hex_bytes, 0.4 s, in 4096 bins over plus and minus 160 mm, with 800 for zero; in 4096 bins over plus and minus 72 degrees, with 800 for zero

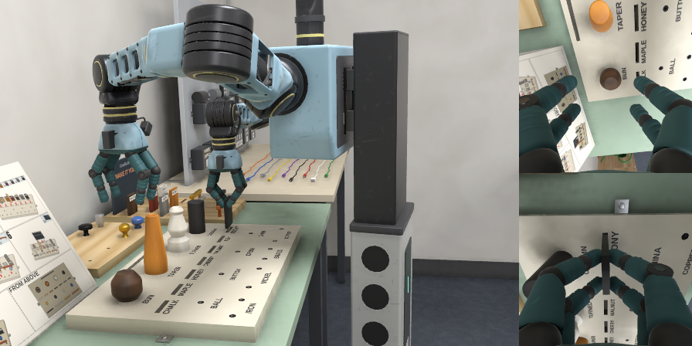R -93 333 1340, 2 100 0, 98 -2 -20, 1, tips 19 -9 129, 19 9 130, -19 9 130, -19 -8 130. L -253 224 982, 0 100 0, 93 0 -36, 60, tips 18 38 131, 19 -38 131, -19 -38 131, -19 38 131. Base. Camera 1238, -1 19 98, 100 4 0

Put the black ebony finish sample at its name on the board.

80280286B8067F580FFFF800800800800800800800800800800800800800800800800800800763800800800800800800800800800800800800800800800
